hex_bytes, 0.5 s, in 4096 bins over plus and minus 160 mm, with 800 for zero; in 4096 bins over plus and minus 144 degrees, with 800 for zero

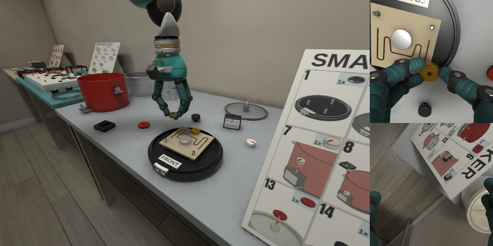R 499 -28 -41, 0 100 0, -16 0 99, 126, tips 0 -75 146, 12 74 147, -12 74 147. L -35 167 368, 3 100 -2, -91 4 42, 17, tips 0 18 145, 12 -16 146, -12 -17 146. Base. Head 36 29. Camera 272, 0 48 88, 100 0 0

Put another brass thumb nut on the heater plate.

800800800800800800000800800800800800800800800800800800800800800800FB88008008008008008008008008008E74C8864800800
